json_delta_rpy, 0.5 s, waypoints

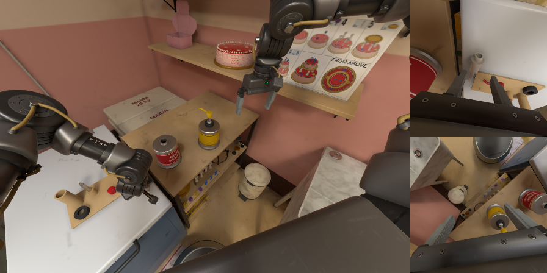R 481 -315 413, 0 0 -100, 0 100 0, 110. L 458 183 100, 38 20 -90, -45 89 0, 52. Camera 127 -23 707, 66 -20 -73, -29 -96 0

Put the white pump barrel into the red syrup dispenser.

{"right": {"position": {"x": 0.1, "y": 0.5, "z": 0.2}}, "left": {"position": {"x": 1.5, "y": -5.8, "z": -73.0}, "rotation": {"roll": 0.0, "pitch": 0.0, "yaw": -3.0}}}
